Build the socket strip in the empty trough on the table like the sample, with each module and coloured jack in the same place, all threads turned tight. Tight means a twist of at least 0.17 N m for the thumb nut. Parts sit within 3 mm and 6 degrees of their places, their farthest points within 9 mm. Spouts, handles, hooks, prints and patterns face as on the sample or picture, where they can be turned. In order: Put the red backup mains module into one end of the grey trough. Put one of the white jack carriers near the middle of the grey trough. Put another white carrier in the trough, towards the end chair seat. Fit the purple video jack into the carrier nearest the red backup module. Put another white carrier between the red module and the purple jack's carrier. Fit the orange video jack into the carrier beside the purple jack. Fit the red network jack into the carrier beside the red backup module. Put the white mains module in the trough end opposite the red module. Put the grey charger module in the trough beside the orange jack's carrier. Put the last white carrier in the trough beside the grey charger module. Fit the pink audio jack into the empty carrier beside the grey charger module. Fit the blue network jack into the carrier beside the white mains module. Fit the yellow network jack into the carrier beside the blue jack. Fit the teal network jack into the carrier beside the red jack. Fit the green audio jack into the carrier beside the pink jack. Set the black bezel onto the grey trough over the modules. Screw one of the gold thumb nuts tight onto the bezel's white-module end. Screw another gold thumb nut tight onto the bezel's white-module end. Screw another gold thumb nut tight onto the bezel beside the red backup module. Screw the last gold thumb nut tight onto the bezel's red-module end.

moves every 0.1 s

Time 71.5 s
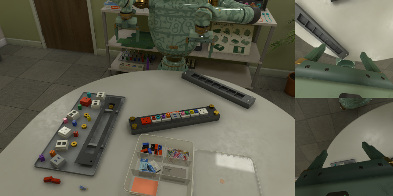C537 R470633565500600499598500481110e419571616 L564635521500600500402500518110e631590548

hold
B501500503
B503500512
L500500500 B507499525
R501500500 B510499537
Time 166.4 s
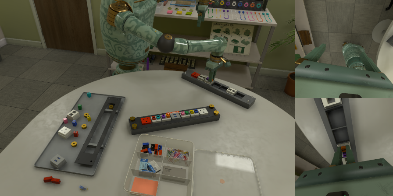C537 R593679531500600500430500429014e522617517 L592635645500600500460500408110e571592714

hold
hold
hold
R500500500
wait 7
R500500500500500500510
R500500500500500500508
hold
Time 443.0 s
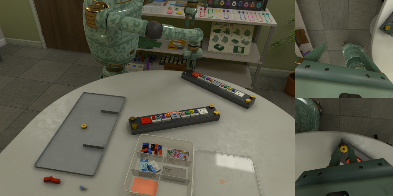C537 R567679564500600501600500495023e506605530 L570635628500600500454500411110e554591698

R499500501500560501500
R499500501500560501500
R499500500500560501500
R500500500500561501500
R500500500500561500500
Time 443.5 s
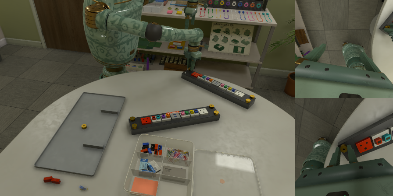C537 R567679564499600501539501408023e506607530 L570635628500600500454500411110e554591698

R500500500499560500500e498509498
R500500500499560501500
R500500500499561501500
R500500500499560500500
R500500500499560500500
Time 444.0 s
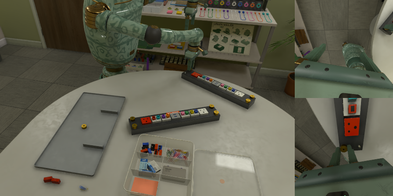C537 R567679564499600501434500425023e505611529 L570635628500600500454500411110e554592698

R499500500499560500500
R499499500499560500500
R499499500500560501500
R499499500500560501500
R499499500500561501500
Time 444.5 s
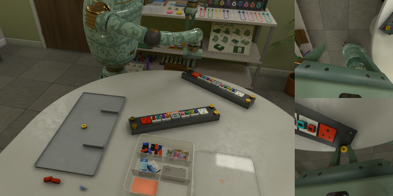C537 R567679564500600501404500526023e504615529 L570635628500600500454500411110e554592698

R499499500500559501500
R499499500500552501500
R499499500500541501500e498508504
R499499500500524501500
hold
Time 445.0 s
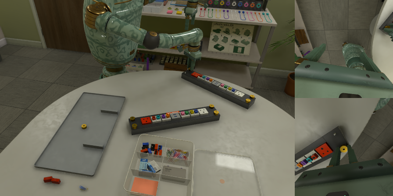C537 R567679564500600501454499589023e503618530 L570635628500600500454500411110e554591698

hold
R499499500500500500500
hold
hold
R498499500500486500513
R498499500500471500500
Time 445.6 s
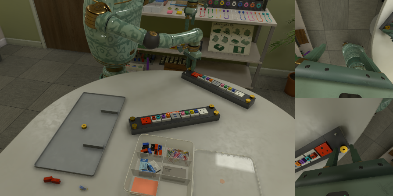C537 R567679564500600501443499582036e503618530 L570635628500600500454500411110e554591698

R499499500501458500500
R500499500501449500500
R500500500500445499500
R499500500500444499500
R499499500501444500500
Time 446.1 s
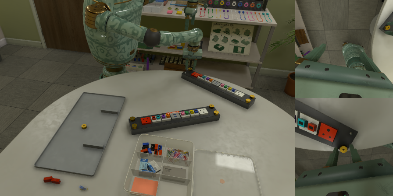C537 R567679564500600501400500500036e504614529 L570635628500600500454500411110e554591698

R500499500501444500500
R500499500500444499500
R500500500500444499500
R500500500500445500500
R499499500501445500500
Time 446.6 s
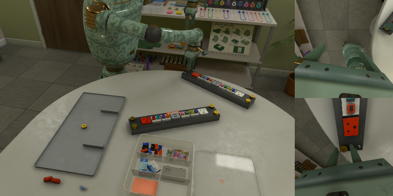C537 R567679564499600501449500414036e505610529 L570635628500600500454500411110e554591698

R499499500501444500500
R500499500501444499500
R500500500501444499500e501498500
R500500500500444499500
R500500500500444500500
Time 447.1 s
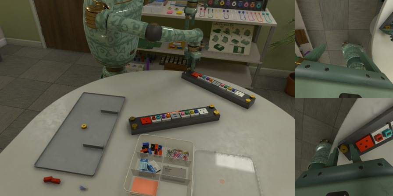C537 R567679564500600501549501413036e506608529 L570635628500600500454500411110e554592698

R500499500501445500500
R499499500501445500500
R499499500501445499500
R500499501501444499500
R500500500500444500500
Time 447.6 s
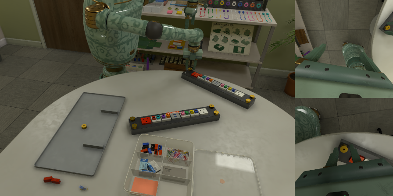C537 R567679564499600501600501498036e506605530 L570635628500600500454500411110e554591698

R499500500500445500500
R499499500501445499500
R500499500501444499500
R500499500500445500500
R499500501500452500500
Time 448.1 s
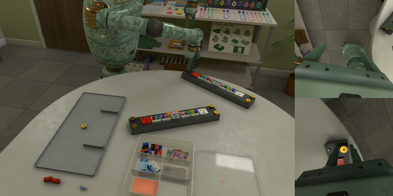C537 R567679564499600501554500584036e507603531 L570635628500600500454500411110e554591698

R499500500501462500500
R499500499500479500500
R500499499500493500500
R500499501500499500500
hold
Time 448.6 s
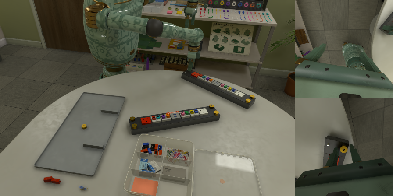C537 R567679564499600501530499595036e507602531 L570635628500600500454500411110e554591698

hold
hold
R499500500500514500479
R499500500500529500500e499505497
R500499500500542500500
R500499500499551500500
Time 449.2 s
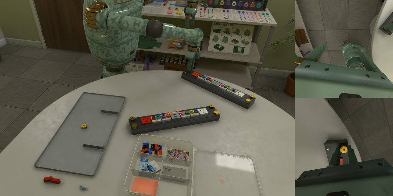C537 R567679564499600501563499578022e507604530 L570635628500600500454500411110e554592698

R499499500499555500500
R499499500500556501500
R499499500500556501500
R499499500499556501500
R499499500499556501500
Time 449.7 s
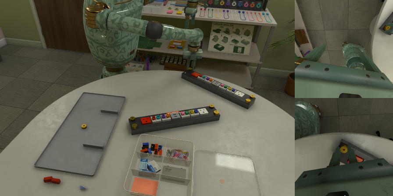C537 R567680564500600501599501485022e506605530 L570635628500600500454500411110e554592698

R499499500499555500500
R499499500500555500500
R499499500500556501500
R498499500499556501500e498508499
R498499500499556501500
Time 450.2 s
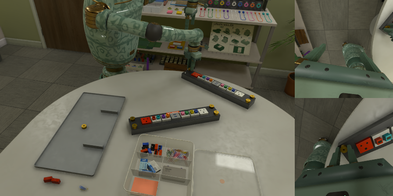C537 R567680564500600501538501407022e506608530 L570635628500600500454500411110e554592698

R498499500500556500500
R498499500500556500500
R498499500500555501500
R498499500500555501500
R498499501499556501500
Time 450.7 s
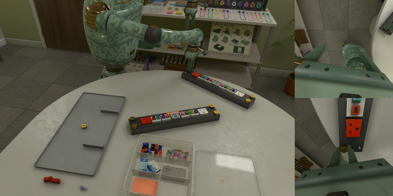C537 R567680564500600501440501420022e505611529 L570635628500600500454500411110e554592698

R498499501499556501500
R498499501500556501500
R498499501500556501500
R498499501500556501500
R498499501500555501500
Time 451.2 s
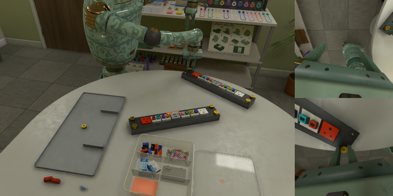C537 R567680564500600501401500513022e504614529 L570635628500600500454500411110e554592698

R499499501500555501500
R499498501500554501500
R499498501500548501500
R499498500501538500500e498508501
R499498500501522500500
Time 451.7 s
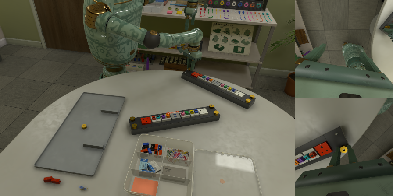C537 R567680564500600501449499586022e503618530 L570635628500600500454500411110e554591698

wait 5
R499497501
R499497501500500500500
hold
hold
R499497501500486500513
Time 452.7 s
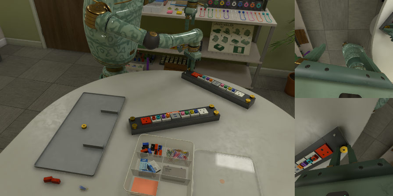C537 R567680564500600501455499589022e503618530 L570635628500600500454500411110e554591698

R499497501500471500500
R499499500500458500500
R499501499500449500500
R500500499501445499500
R500499500501444499500
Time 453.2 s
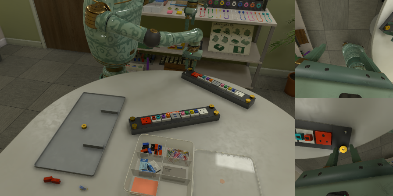C537 R567679564499600501405499530035e504615529 L570635628500600500454500411110e554591698

R499499500500444500500
R499500500500444500500
R500499500501445499500
R500499500501445499500
R500499500500444499500
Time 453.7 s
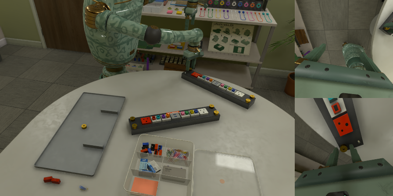C537 R567679564500600501426501433035e505611529 L570635628500600500454500411110e554591698

R499500501500444500500
R499499500500444500500
R500499500501445500500e501498500
R500499500501444500500
R499500500501444499500
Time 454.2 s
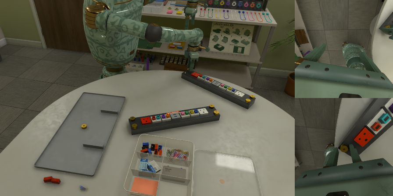C537 R567679565499600501520501402035e506608529 L570635628500600500454500411110e554592698

R500499500501445499500
R499499500500445500500
R499499501500444500500
R500499501501444500500
R500499500501444499500
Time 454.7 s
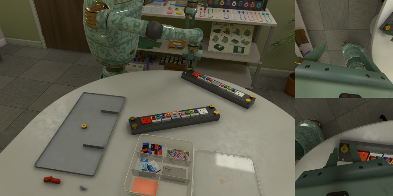C537 R567679565499600501595501468035e506605530 L570635628500600500454500411110e554592698

R499500500501445499500
R499500500501445500500
R500499500500444500500
R500499500500444499500
R500499500501446499500
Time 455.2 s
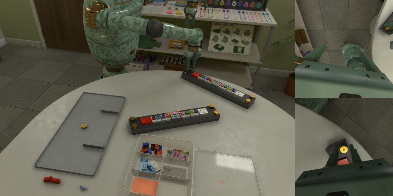C537 R567679565500600501575500566035e507603530 L570635628500600500454500411110e554592698

R499500500501453500500
R499500500500462500500
R500499500500478500500
R500499500
hold
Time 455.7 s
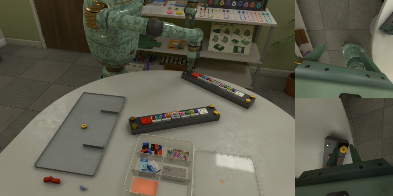C537 R567679565499600501529499596035e507602531 L570635628500600500454500411110e554592698

hold
hold
hold
R500500500
R500501500
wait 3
